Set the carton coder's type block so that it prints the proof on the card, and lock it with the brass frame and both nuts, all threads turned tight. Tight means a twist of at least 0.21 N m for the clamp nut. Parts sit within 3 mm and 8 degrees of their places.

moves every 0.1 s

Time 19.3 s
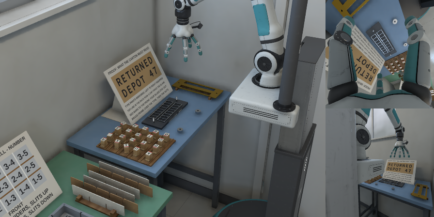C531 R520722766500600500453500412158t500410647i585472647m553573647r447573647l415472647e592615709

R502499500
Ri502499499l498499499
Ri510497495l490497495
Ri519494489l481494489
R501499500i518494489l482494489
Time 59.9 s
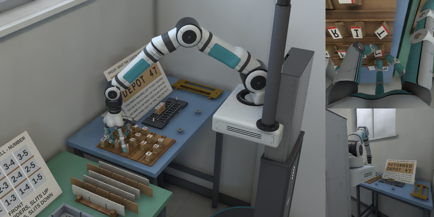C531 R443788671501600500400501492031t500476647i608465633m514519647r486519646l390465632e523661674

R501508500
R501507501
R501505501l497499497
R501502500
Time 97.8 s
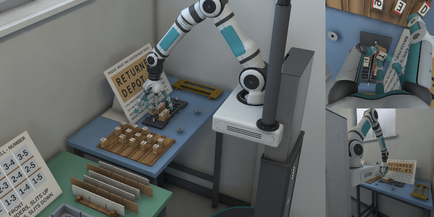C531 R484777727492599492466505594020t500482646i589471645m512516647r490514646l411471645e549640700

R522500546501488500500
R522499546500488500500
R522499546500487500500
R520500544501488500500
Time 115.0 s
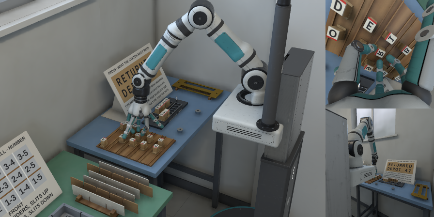C531 R467787685492598482434508574034t500475646i612463629m515521647r486520646l388464630e536647687

R502510501
R501508501
R501504500
R501501500
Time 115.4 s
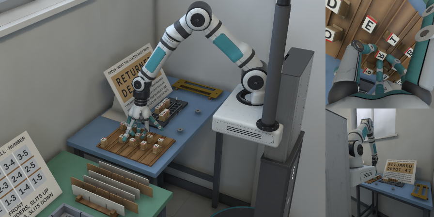C531 R467791686492598482434508575034t500475646i612463629m515521647r486520646l388464630e534649687

hold
Rt500501500m499498500r501499500
Rt500504500m497496500r503497500
hold
Rt500504500m497496500r503496500
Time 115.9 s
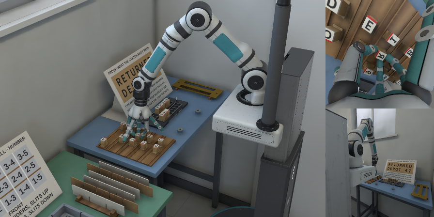C531 R467791686492598482434508575027t500478646i612463629m513518647r488517646l388464630e534649687

Rt500504500m497496500r502496500
Rt500504501m497496500r502496500
Rt500500501m500499499r503496500
Rt500501499m499497498r501499499
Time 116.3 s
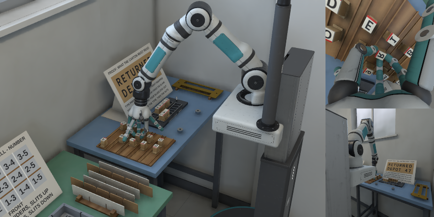C531 R467791686492598482434508575022t500480648i612463629m512516647r490514647l388464630e534649687

Rt500505497i498501502m497495497r502498498l500499500
Rt500507496i494502505m495494497r502498497l504501503
Rl506502505
Ri494502505r502497498l506502505
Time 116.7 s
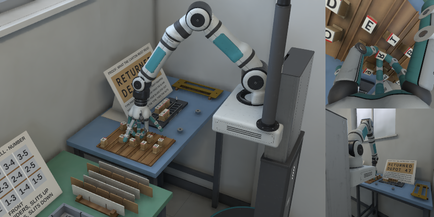C531 R467791686492598482434508575021t500481646i607465634m511516647r490513645l393465634e534649687

Ri494502505l506502505
Rt500506497i494502505r503498499l506502505
Ri494502504m497493497l506502504
Ri494502504l505502503
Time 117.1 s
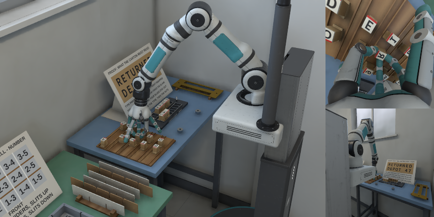C531 R467791686492598482434508575020t500481646i600467639m511516647r490513646l400467640e534649687

R502497501i494502504
R502488501i494502504m496493496l505502503
R502477502l506502503
R505468509
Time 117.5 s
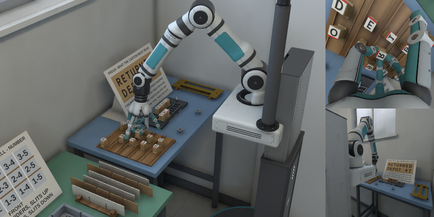C531 R467787686491598482434508574020t500481646i595469643m511515647r490513646l405469642e537646687

R509466519l504501502
R515478534500501500500l504501502
R521492545
R523499550500502499500
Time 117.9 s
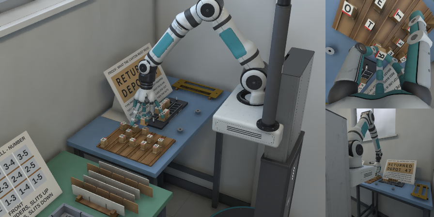C531 R473777699491598482434508575020t500481646i594470644m511515647r490513646l410471645e545640692

R523500550
R523500550501501500500
R523499550501501500500
R523499550500502500500
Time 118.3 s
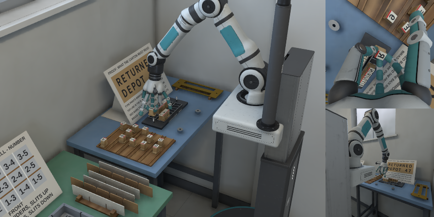C531 R484777724491598482436508577020t500481646i594470644m511515647r490513646l411471645e549640701

R523500550500502500500
R523500550
R523500550501501499500
R523499550501502500500
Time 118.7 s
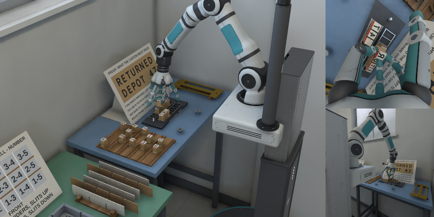C531 R494778746491598482438508578020t500481646i594470644m511515647r490513646l411471645e553642711

R523500549
R522500548501501500500
R520501544501502499500
R516504534
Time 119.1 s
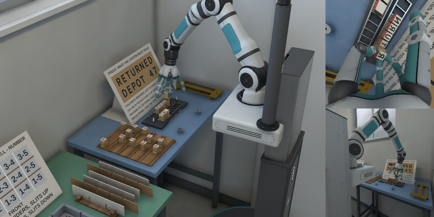C531 R502778766490598483440508580020t500481646i594470644m511515647r490513646l411471645e556645721

R511506523
R506504511
R502501503
hold
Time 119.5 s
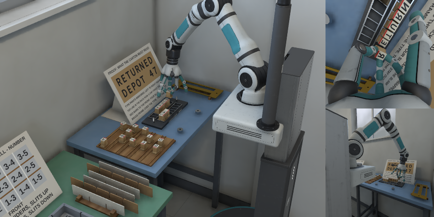C531 R504780770491598483440508580020t500481646i594470644m511515647r490513646l411471645e557648724

hold
Rt500507497m495493496r503499499
hold
R501501499500501501500
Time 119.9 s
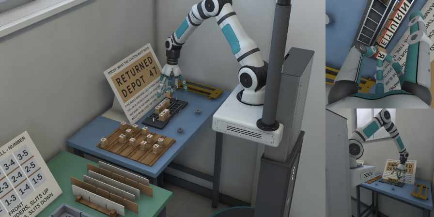C531 R504780770490598483440508580020t500482646i594470644m511516647r490513646l411471645e557648724

R501506499500501502500
R502510500500501502500
R501512500
R501512499
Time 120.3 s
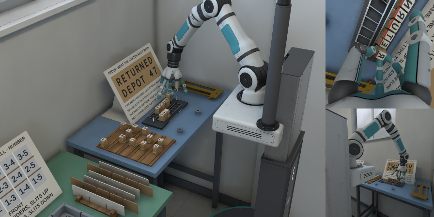C531 R504785770488598483441507581020t500482646i594470644m511516647r490513646l411471645e556649726

R501511499
R501508499
R500506500
R501505500
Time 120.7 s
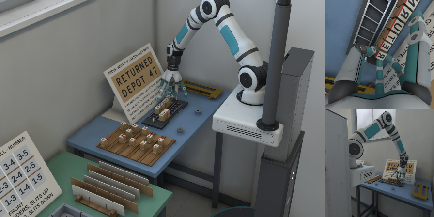C531 R504789770488598483441507581020t500482646i594470644m511516647r490513646l411471645e555651727

R501504499
R501502499
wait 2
Rt500505498m496494497r502499500
Rt500502499m499498499r501500500
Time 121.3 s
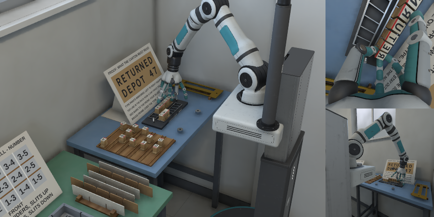C531 R504790770488598483441507581020t500481646i594470644m511516647r490514646l411471645e554652728

Rt500499500m500501500r500500499
Rr500501500
Rt500499500m500500499r499501500
Rt500499500m501501500r499502500
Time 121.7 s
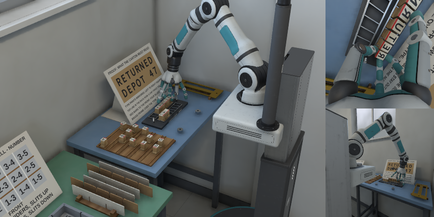C531 R504790770488598483441507581023t500480646i594470644m512517647r490514646l411471645e554652728

Rt500497500m502502500r498503500
Rt500495500i506498496m503504500r497505500l492497496
Rt500496500i511497493m502503500r497504501l487496492
Rt500498500i514495490l484495490
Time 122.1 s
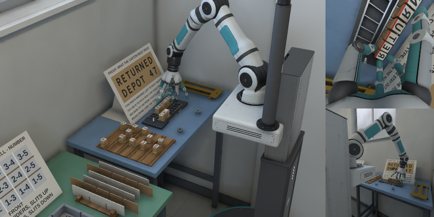C531 R504790770488598483441507581032t500475646i601467639m514520647r487519646l402468640e554652728

Ri512496490r498502500l487496491
Ri509497493r499501500l489497492
R501498500i506498495l493498494
R501490500
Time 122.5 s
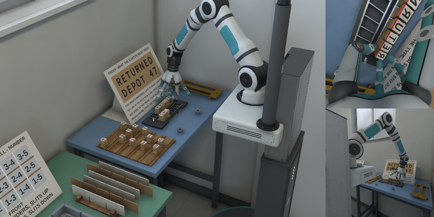C531 R504789770488598483441507581034t500475646i612464630m515521647r486520646l389464631e554652728

R500481498500498500500
R498477491500492500500l498499498
R496478482500486500500
R493486473500483499500
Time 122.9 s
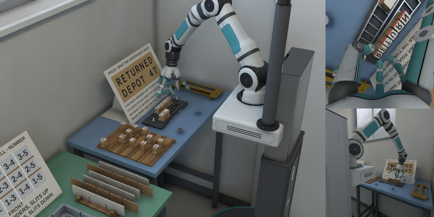C531 R503780765491598482430506571034t500475646i612463629m515521647r486520646l387463629e556647723

R490494466500482499500
R490499463500482500500
R490500463500482500500
R491499464500482500500
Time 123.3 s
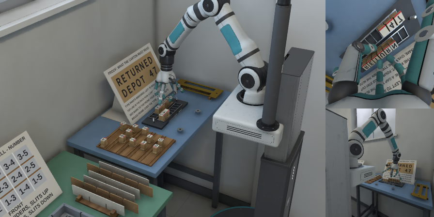C531 R498780749497598481413507550034t500475646i612463629m515521647r486520646l387463629e553644716

R491499464500482500500
R490499464499483500500
R490500463499483500500
R490499464500482500500
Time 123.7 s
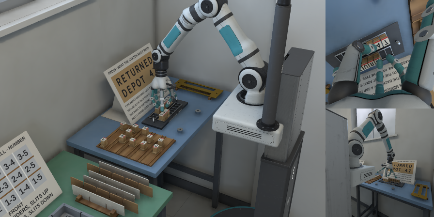C531 R494780735502598480404507528034t500475646i612463629m515521647r486520646l387463629e550643709

R490499464500482500500
R491499464500482500500
R491499464500483500500
R491499464500483500500
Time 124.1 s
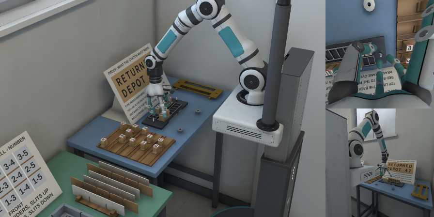C531 R489780717508598483400507498034t500475646i612463629m515521647r486520646l387463629e546642701

R491500463499482500500
R490499464499482500500
R490499464500482500500
R491499464500483500500
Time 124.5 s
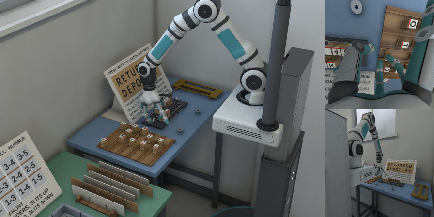C531 R485780701513598486405508471034t500475646i612463629m515521647r486520646l387463629e543642693

R491500464500483500500
R491504465500482500500
R492508467500483500500
R493511474499488500500
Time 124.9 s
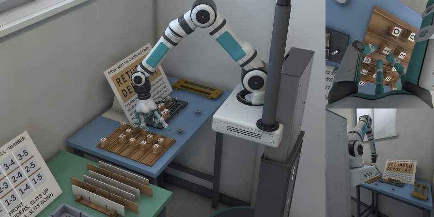C531 R481783686516598490415509448034t500475646i612463629m515521647r486520646l387463629e538644685

R496511482499492501500
R499507491
hold
R501499500500500500500
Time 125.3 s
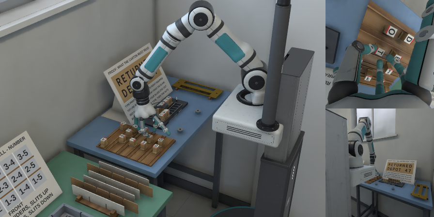C531 R480786683516598490418508444034t500475646i612463629m515521647r486520646l387463629e536646683

hold
hold
R502503501
R502507501499501500500
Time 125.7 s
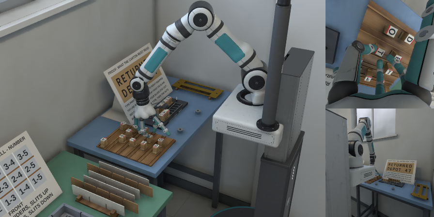C531 R480787683516598490418508444034t500475646i612463629m515521647r486520646l387463629e535647683

R502510501
R501510501
R501508500
R501504500
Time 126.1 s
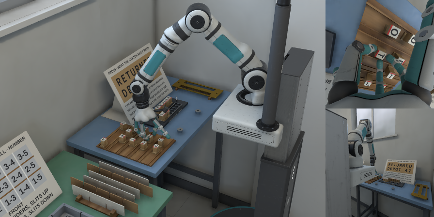C531 R480791683517598489417508445034t500475646i612463629m515521647r486520646l387463629e533649683

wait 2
Rt500501500m499497499r501499500
Rt500505500m497495499r503496500
hold
Rt500505500m497496500r503496500
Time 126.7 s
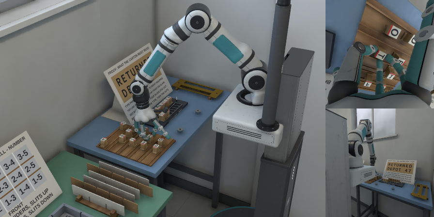C531 R480791683516598489417508445026t500479647i612463629m512517646r488517647l387463629e532650683

Rt500505500m497496500r503496500
Rt500501500m500501500r503496500
Rt500499500m500501500r503496500
Rt500503499m498497499r501499499
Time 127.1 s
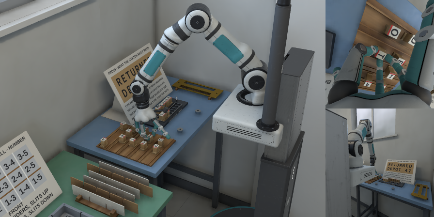C531 R480791683516598489417508445023t500480647i612463629m512517647r490514647l387463629e533650683

Rt500507497i498501502m496494497r502497497l503501503
Rt500506498i495502504m497495498r501498498l506502505
Rt500505497i494502505m497495497r502498498l506502505
Rt500505497i494502505m496494497l506502505
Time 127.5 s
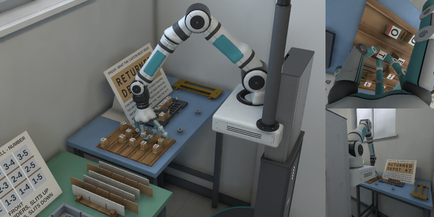C531 R480791683516598489417508445020t500482647i608465633m511516647r491512646l392465634e532650683

Ri494502505l506502505
Ri494502505l506502505
Ri494502504l506502504
Rt500506498
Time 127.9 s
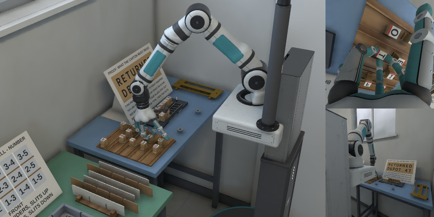C531 R480791683516598489417508445019t500482646i602467639m511516647r491512645l399467639e532650683

R501498501i497501502m496493497l503501502
R501489501i495501503l504501503
R502478501t500506497i495502503m495493496l505502503
R503470503500504500500i496501502l503501502
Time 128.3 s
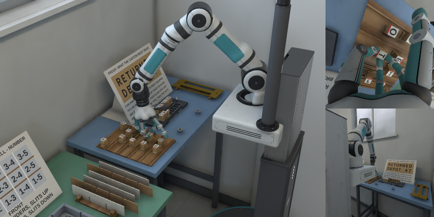C531 R480787683516598489417508445019t500482647i596469642m511516647r491512645l403469642e535647683

R504469507500509500500i497501502m495492496
R506478514500513500500i497501502l502500501
R510489521500516500500t500506497i497501502r503499500l501500501
R511496525500518500500i498501501m495492495r503499499
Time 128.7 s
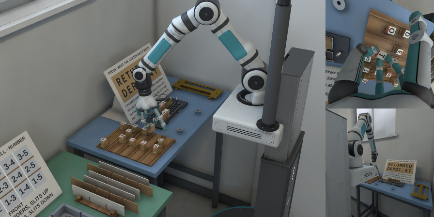C531 R482778689514598487408508461019t500483647i593470644m511517647r491512646l405469643e542641686

R511498526500518500500m495491495
R511499526500518500500t500507497l497499498
R512499525500518500500i499500500l496499497
R512499525500518500500
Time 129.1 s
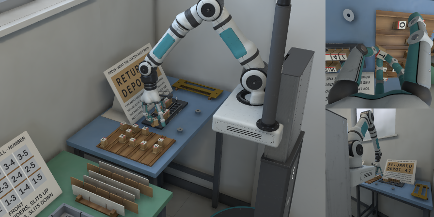C531 R486777700510598483401508487019t500482647i591471645m511516647r491512646l403468642e546640691

R511499525501518500500t500507496i499500500l500500499
R512499526501518500500i498500500r503500499l503501502
R512499525500518500500l505502503
R511499525500518500500
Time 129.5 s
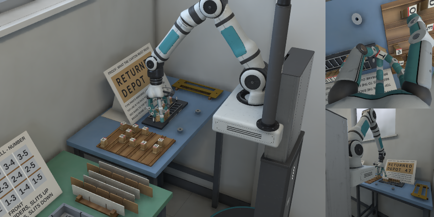C531 R490777709506598482401508512019t500483646i589471645m511516647r491512646l404469642e549639696

R511500525500518500500
R512500526500518500500
R512499526500518500500
R512499525501518500500
